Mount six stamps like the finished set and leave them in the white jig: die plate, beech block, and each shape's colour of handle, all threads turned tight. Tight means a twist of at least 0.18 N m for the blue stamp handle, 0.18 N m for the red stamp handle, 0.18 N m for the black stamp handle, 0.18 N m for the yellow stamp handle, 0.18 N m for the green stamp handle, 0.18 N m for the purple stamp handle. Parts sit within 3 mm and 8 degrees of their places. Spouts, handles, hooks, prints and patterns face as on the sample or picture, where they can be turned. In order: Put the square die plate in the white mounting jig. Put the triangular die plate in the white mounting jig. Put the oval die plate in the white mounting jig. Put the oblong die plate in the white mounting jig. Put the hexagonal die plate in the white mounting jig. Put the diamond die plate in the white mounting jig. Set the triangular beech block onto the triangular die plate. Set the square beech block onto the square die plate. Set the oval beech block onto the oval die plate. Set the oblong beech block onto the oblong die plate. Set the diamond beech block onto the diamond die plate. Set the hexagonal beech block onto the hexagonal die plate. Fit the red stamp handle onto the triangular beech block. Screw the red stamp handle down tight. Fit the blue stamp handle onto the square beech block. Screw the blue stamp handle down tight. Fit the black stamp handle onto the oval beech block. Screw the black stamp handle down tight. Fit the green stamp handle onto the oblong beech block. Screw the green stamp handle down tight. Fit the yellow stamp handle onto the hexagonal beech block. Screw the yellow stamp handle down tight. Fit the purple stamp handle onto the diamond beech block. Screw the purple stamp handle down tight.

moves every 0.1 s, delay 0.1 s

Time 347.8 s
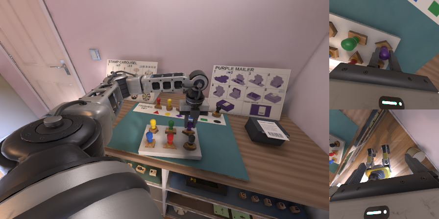C535 R576515240500600500564500423110e587481171 L530590343500600500597500477025e458542346 E550535

L500500500500561500500e499497500
L500500500500561500500
L500500500500561500500
L500500500500557500500
L500500500500536500500
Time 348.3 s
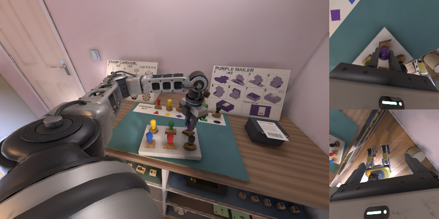C535 R576516240500600500564500423110e587481171 L530591343500600500524500403025e458542346 E550535

L500500500500514500500
hold
hold
L500500500500500500510
L500500500500500500509
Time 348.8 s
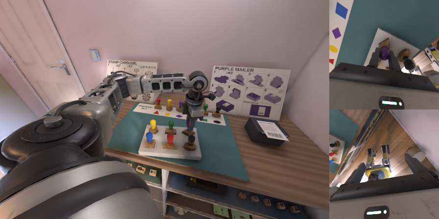C535 R576516240500600500564500423110e587481171 L530591343500600500512500401036e458542346 E550535

hold
hold
L500500500500496500500
L500500500500477500500
L500500500500457500500
L500500500500447500500
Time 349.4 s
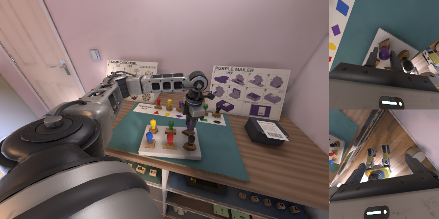C535 R576516240500600500564500423110e587481171 L530591343500600500534500406034e458543346 E550535

L500500500500445500500e500497501
L500500500500444500500
L500499500500444500500
L500499500500444500500
L500501500500444500500
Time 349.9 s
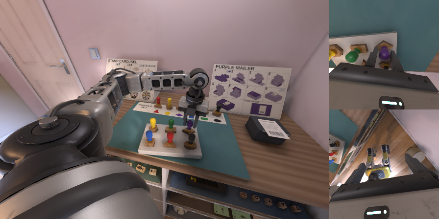C535 R576513240500600500564500423110e586481172 L530589343500600500598500479034e458540347 E550535

L500501500500445500500
L500500500500445500500
L500500500500444499500
L500500500500444499500
L500500500500445500500
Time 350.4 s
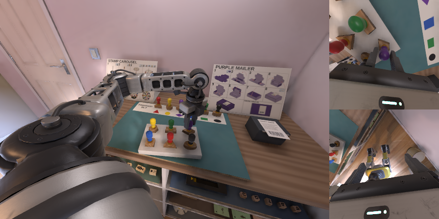C535 R576513240500600500564500423110e586481172 L530589343500600500569500572034e458541347 E550535

L500500500500445500500e501497500
L500500500500444500500
L500500500500444500500
L500500500500445500500
L500500500500448500482
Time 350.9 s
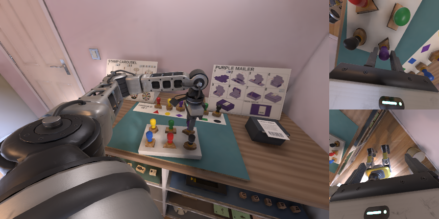C535 R576514240500600500564500423110e586481172 L530590343500600500476500597034e458542347 E550535

L500500500500467500500
L500500500500488500500
L500500500500498500500
L500500500500504500500
L500500500500524500500
